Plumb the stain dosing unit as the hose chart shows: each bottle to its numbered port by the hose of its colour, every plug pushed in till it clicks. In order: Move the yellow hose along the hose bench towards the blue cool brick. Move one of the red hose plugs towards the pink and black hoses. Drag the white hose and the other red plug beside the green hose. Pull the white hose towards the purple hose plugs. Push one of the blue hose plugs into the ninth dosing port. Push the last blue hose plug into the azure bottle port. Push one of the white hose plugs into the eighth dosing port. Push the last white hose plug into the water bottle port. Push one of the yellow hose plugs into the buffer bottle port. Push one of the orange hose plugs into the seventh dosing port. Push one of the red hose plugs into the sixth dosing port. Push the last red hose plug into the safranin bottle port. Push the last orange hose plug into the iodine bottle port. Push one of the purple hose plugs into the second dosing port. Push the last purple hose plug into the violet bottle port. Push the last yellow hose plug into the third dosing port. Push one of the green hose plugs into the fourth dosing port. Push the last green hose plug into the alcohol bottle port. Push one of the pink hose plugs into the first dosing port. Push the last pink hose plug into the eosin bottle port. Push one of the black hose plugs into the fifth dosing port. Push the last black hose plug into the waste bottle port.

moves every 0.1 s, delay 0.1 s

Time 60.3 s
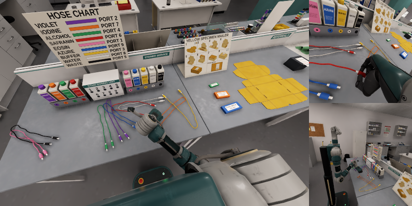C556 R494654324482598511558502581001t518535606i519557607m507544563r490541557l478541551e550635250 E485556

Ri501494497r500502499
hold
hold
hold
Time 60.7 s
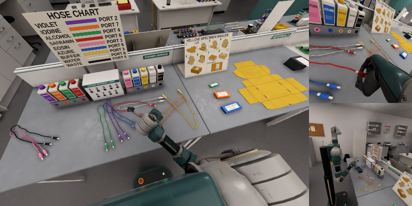C556 R494654324482598510558502581002t518534606i518558608m506545562r490543556l478542550e550635251 E485556

hold
hold
hold
hold
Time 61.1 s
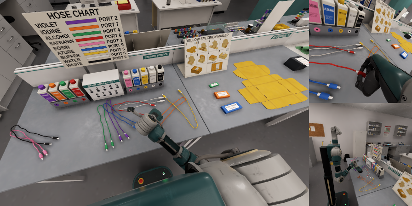C556 R494654324482598510558502581002t518534606i518558608m506545562r490543556l478542550e550635251 E485556

hold
hold
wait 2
B500503500
B499510500
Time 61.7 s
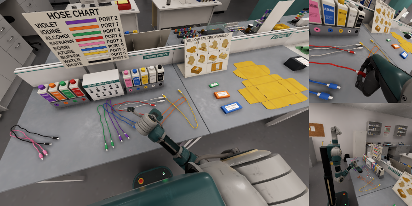C556 R494654324482598510558502581002t518534606i518558608m506545562r490543556l478542550e550635250 E485556

B497520500
Ri501492496 B495529500
B494538500
B493545500
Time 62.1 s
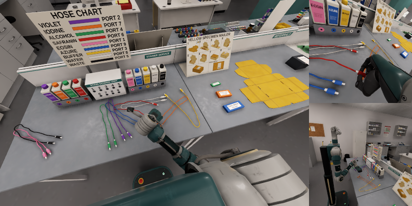C556 R493654324482598510558502581002t518534606i518558608m506545562r490543556l478542550e549635250 E485556

B493552501
B492557501
B491563500
B490567500
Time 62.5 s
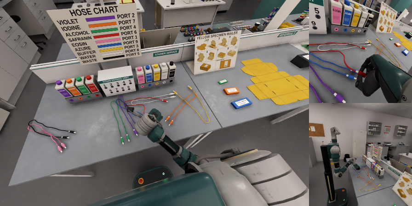C556 R493654324482598510558502581002t518534606i518558608m506545562r490543556l478542550e550635250 E485556

B490570500
Rt500506498 B489571501
B489571500
B489571500
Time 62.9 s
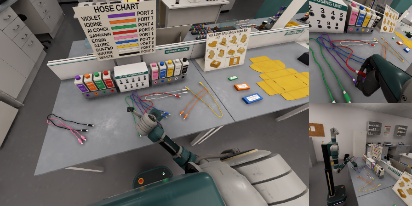C556 R494654324482598510558502581002t518534606i518558608m506545562r490543556l478542550e550635251 E485556

B490569500
R500500499 B491566501
B491562501
B492557500
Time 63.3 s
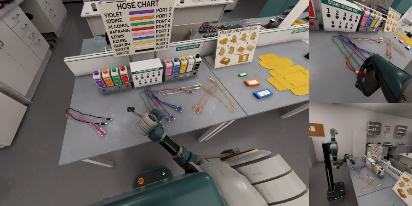C556 R494654324482598510558502581002t518534606i518557608m506545562r490543556l478542550e551635251 E485556

B492550500
B494543500
B495535500
B496527500
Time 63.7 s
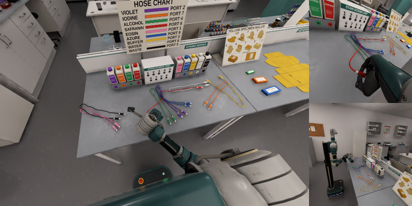C556 R495654324482598510558502581002t518534606i518557608m506545562r490543556l478542550e551635251 E485556

B497518500
B499509500
hold
hold
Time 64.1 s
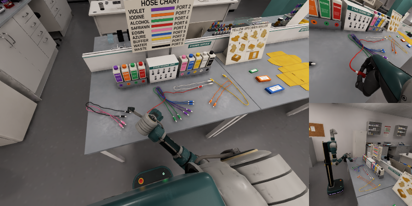C556 R495654324482598510558502581002t518534606i518557608m506545562r490543556l478542550e551635251 E485556

hold
hold
hold
R498507500500510500500
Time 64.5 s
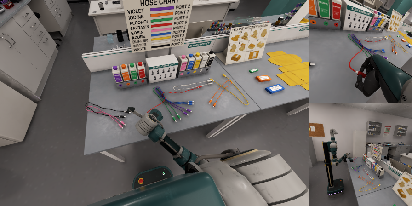C556 R494654324482598510558502581002t518534606i518557608m506545562r490543556l478542550e550635250 E485556

R497515502500519500500
R496520503500526500500
R496521503501527500500t500507497
R497523503501525500500e470500499
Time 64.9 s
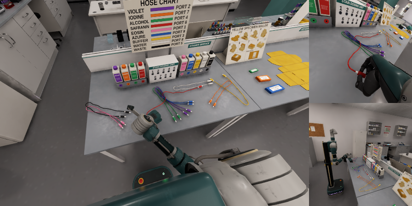C556 R493660325484598514574502567002t517534606i518557608m506545562r490543556l478542550e542636249 E485556

R498524503500521499500e476499501
R499524502500514499500e485499501
R499521500
R500513498
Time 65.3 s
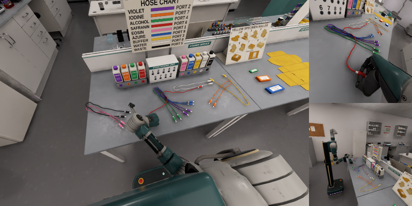C556 R493669327490598518591501542002t517534606i518557608m506545562r490543556l478542550e532635248 E485556

hold
Rt501507496
R499501499t502509495i502491494
R499501499500500500500t501508496i502492495
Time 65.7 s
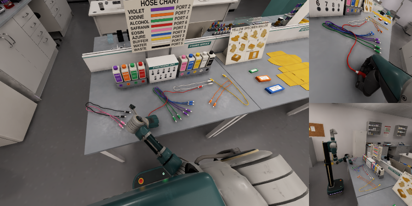C556 R493672327490598519591501541002t517534606i518557608m506545562r490543556l478542550e532636248 E485556

Rt500502500i501497499
R499500498t500499501i500500501
Rt499498500i499501500
R498500498t499497500i499502500
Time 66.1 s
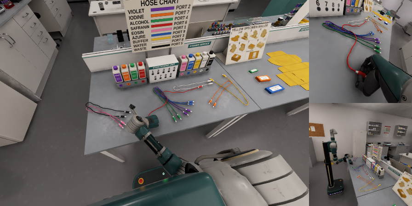C556 R493672327490598519591501541003t518534606i519558608m506545562r490543556l478542550e532636248 E485556

Rt499497500i499502499
R499498498t500494502i499507500m500499502r500499501l500499501
R501489497t500495500i499507500m500499506r500499502l501497503
R502479496r500498506l500499504
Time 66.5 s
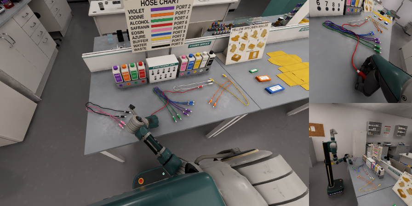C556 R493672327490598518591501541009t517529607i518561607m507545563r490543556l478542551e532636248 E485556

R502470496t501500499m500500506r500499504l501499506
R501468497t501502500m500500506r500497504
R500478499r500498503l500500503
Rt500501500m500499503r500499503l500500502
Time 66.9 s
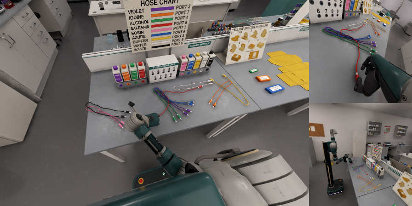C556 R494662326490598519591501541013t517527606i517567608m507544571r490540561l479540557e531635248 E485556

R500499499i500499500
Rm500500501r500500502
Rr500501502l500499501 B501499500
B505493500
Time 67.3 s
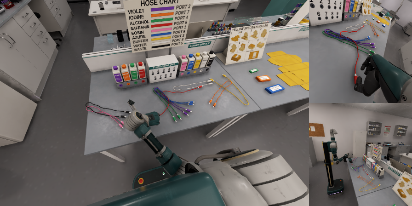C556 R494660325490598518591501541012t517528606i517566608m507543574r490539565l478540559e531635248 E485556

B514483499
B524471498
Rl501500500 B532460498
B537453498
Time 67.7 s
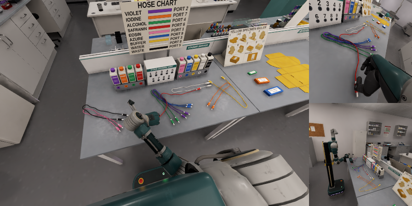C556 R494660326490598519591501541012t517528606i517566608m507544574r490540566l478539559e530636248 E485556

B539451498
B538453498
B534458498
B527466498
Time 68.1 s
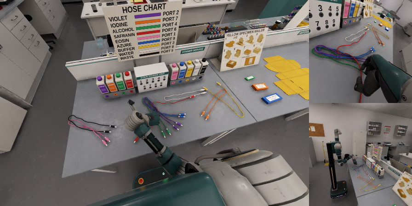C556 R494660325490598518591502541012t517528606i517566608m507544574r490540566l479539559e529635245 E485556

B518477499
B508489500
hold
hold
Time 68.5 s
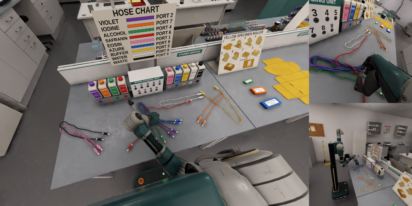C556 R493660324490598518591502541012t517528606i517566608m507544574r490540566l479539559e530635247 E485556

hold
hold
hold
hold
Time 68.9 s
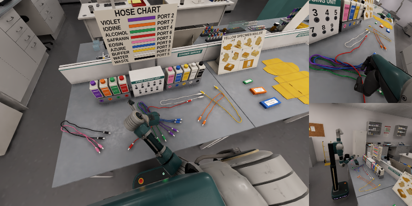C556 R494660326490598518591501541012t517528606i517566608m507544574r490540566l479539559e531635248 E485556

hold
hold
R518490509500492500500
R537481521500483500500
